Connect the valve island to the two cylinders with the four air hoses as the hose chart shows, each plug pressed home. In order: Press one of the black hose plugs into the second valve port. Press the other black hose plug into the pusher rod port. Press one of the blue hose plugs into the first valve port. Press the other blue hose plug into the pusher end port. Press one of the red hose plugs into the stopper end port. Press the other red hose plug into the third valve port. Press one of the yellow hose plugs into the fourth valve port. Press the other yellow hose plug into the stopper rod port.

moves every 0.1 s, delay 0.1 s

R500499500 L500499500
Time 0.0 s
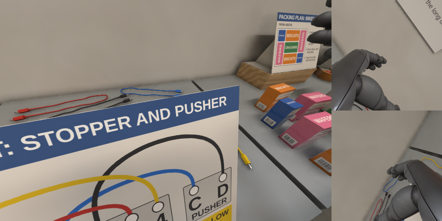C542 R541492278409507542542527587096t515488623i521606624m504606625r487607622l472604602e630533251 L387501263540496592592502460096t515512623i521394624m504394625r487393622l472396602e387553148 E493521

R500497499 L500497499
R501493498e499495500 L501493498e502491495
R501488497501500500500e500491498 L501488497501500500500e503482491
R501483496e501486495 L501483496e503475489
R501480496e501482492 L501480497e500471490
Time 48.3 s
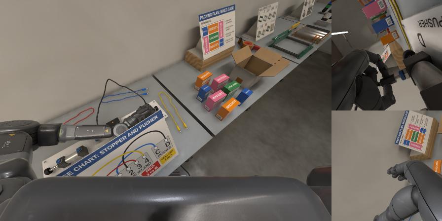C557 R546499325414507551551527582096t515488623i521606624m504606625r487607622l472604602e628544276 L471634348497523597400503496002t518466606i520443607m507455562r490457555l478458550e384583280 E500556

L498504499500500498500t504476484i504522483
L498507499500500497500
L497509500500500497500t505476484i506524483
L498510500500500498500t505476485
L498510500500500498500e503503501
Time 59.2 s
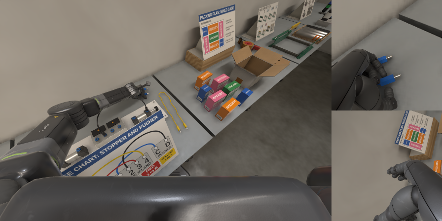C557 R546499325414507551551527582096t515488623i521606624m504606625r487607622l472604602e628544276 L460660391530595510530500405010t517472606i517436608m506457574r490459566l479461559e412587302 E500556

Lt500498500i501506500
Lt500498500
Lt500497501i500505500
Lt500498499i500504498
Lt501490495i502511493m500500498r500500498l500499498
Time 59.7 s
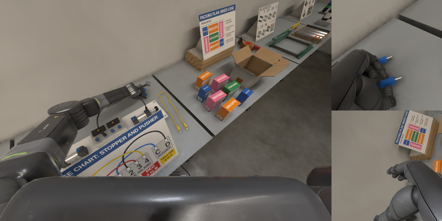C557 R546499325414507551551527582096t515488623i521606624m504606625r487607622l472604602e628544276 L460660391530595510530500405005t517469606i518441608m506457574r490459566l479461559e412587301 E500556

Lt502482490i504517488m500500497r500500497l501500497
Lt502480489i504518487m500500497l501499497
Lt502479489i504518489m500500497r500500497l501499497
Li504519489m500500497r500500497
Lm500500497l500500498
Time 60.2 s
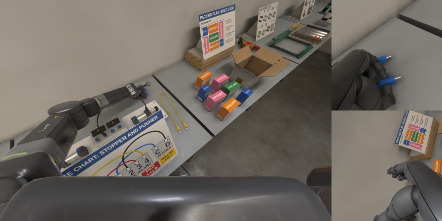C557 R546499325414507551551527582096t515488623i521606624m504606625r487607622l472604602e628544276 L460661391529595510530500405001t518466605i519443607m506457570r490459562l479460555e412587301 E500556

Lm500500497r500500497l500500498
hold
Lt503480488m500500497r500499497l500499498
hold
hold
L495490500m500499498r500499498l500499499
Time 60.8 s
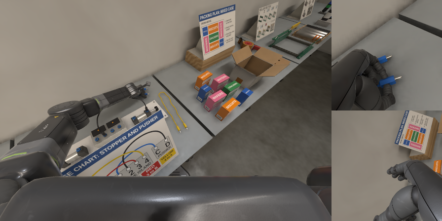C557 R546499325414507551551527582096t515488623i521606624m504606625r487607622l472604602e628544276 L460660391529595510530500405001t518466606i519443607m506457565r490459557l478459552e412587301 E500556

L491479500501501501500
L488469502504505505500t502482489i504518489l500499499
L488467501507510510500t502486492i503514492m500499498r499499499l500499499
L488466500509513512500t501491495i502510495l500499499
L488468499509513513500t501492495i502509495r500499499e480481497
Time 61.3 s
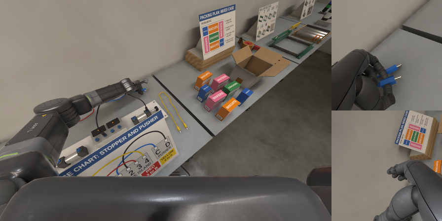C557 R546499325414507551551527582096t515488623i521606624m504606625r487607622l472604602e628544275 L456649392521597514521509403002t518466606i519443607m506455562r490458556l478458551e406582300 E500556

L487470499509513513500e482481497
L487469500509513513500m500500501e482482495
L486469499509513513500e482481494
L486470497509513513500
L485470497509513513500
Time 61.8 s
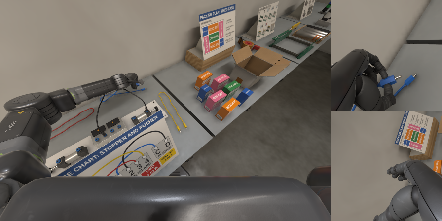C557 R546499325414507551551527582096t515488623i521606624m504606625r487607622l472604602e628544276 L449634392503596526494526404002t518466606i519443607m506455562r490457555l478457550e397573298 E500556

L484471497509513513500
L483471496510513513500
L483472495509512512500
L482473494509513513500
L481474494509513513500
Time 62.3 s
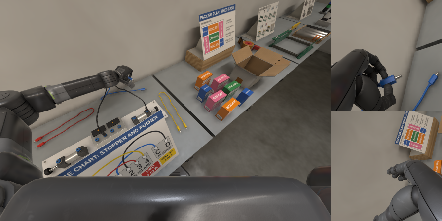C557 R546499325414507551551527582096t515488623i521606624m504606625r487607622l472604602e629544275 L441620391490591541469536412002t518466606i519443607m506455563r490457555l478457550e387565292 E500556

L480475493510513513500
L480476491509513513500
L478478489509513513500
L477479488509513513500
L477483486509512513500
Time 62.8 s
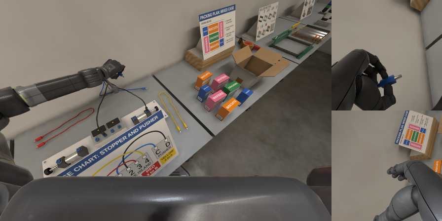C557 R546499325414507551551527582096t515488623i521606624m504606625r487607622l472604602e629544276 L429607388481578560439539431002t518466606i519443607m506455563r490457555l478457550e378558283 E500556

L476483486510512513500
L476487483509513513500
L476490482509513513500t500490494r499500501l501501501
L476492480509513513500t500491494i501509496
L476495478509513513500
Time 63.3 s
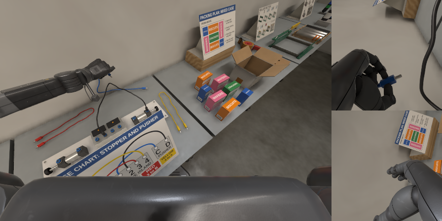C557 R546499325414507551551527582096t515488623i521606624m504606625r487607622l472604602e629544276 L418600381480564574419532450002t518466606i519443607m506455563r490457555l478458550e370554270 E500556

L478496477509513513500t500490494i501510496
L479499477509513512500t501488492i502512494
L480501476509513512500t501490494
L481502474509512513500t501490495i503513492
L483500473509512513500t500492496i502511493r500499499
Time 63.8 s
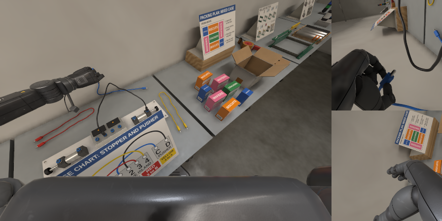C557 R546499325414507551551527582096t515488623i521606624m504606625r487607622l472604602e629544276 L406598369487545588404516477001t518465604i518442609m506455563r489457556l478458551e365556254 E500556

L486499470509512513500t500493497i502510494
L489498465508510510500t500492496i502511493
L491497458506508508500t500493497i502511494
L496495450t500491496i502512493
L502494445t500489494i503514491
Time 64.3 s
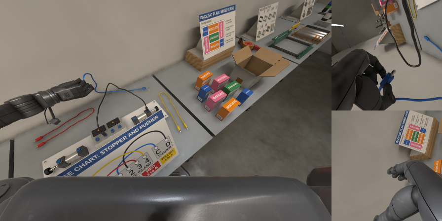C557 R546499325414507551551527582096t515488623i521606624m504606625r487607622l472604602e629544276 L400597351496531595400500495001t518465605i518442608m506455563r490456556l478458551e363549238 E500556

L509496443t501487493i504516490
L513501444t501485491i504518488
L516509447t502483490i504519486
L516518449t502482490i505520486
L513529455
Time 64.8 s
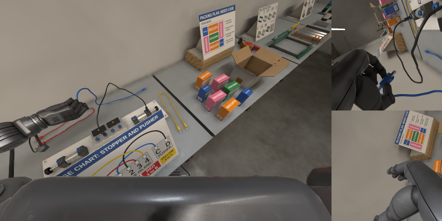C556 R546498325414507551551527582096t515488623i521606624m504606625r487607622l472604602e629544276 L406598322496531595400500495001t518465604i519443608m506455563r490456556l478458551e366535219 E500556

L509539460i504520486
L506547467
L503549473t502486492i504517489
L502544481t502486493
L501537488t502484491i504518487
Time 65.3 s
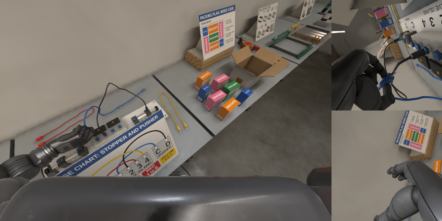C556 R546498325414507551551527582096t515488623i521606624m504606625r487607622l472604602e629544276 L409619304496531595400500495001t518465605i518443608m506455563r490456556l478458551e366539217 E500556

L501528494t502482490i505520486
L501520498t502484491i504518487
L501510500t502485492i504518488
Lt501489495i503514491m500500499r500500499l500499499
Lt501494498i502510494
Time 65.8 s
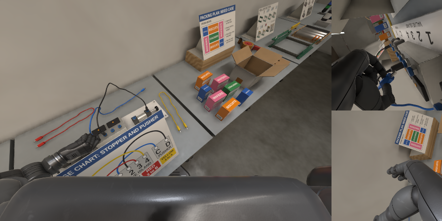C557 R546498325414507551551527582096t515488623i521606624m504606625r487607622l472604602e629544276 L409630301496531595400500496001t518465605i519443608m506455563r490456556l478458551e364545226 E500556

hold
hold
hold
hold
L501500502
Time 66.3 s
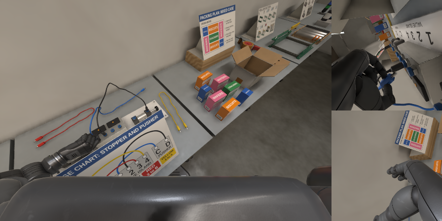C556 R546498325414507551551527582096t515488623i521606624m504606625r487607622l472604602e629544276 L409630301496531595400500496002t518466606i519443608m506455562r490457555l478457550e364545226 E500556

hold
hold
hold
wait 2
L501502504503503501500
L501504506507506502500
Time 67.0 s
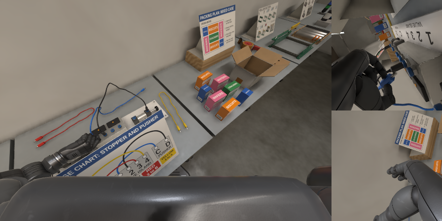C556 R546498325414507551551527582096t515488623i521606624m504606625r487607622l472604602e629544276 L409630302496531595400500496002t518466606i519443608m506455562r490457555l478457550e364545226 E500556

L502505507508508503500
L502505507508508503500
L503505507508508503500
L502504506508507503500
L501502504505504502500
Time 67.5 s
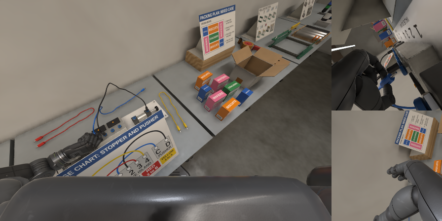C557 R546498325414507551551527582096t515488623i521606624m504606625r487607622l472604602e629544276 L411633305508517598401495509002t518466606i519443608m506455562r490457555l478457550e363550233 E500556

hold
hold
hold
hold
hold
hold
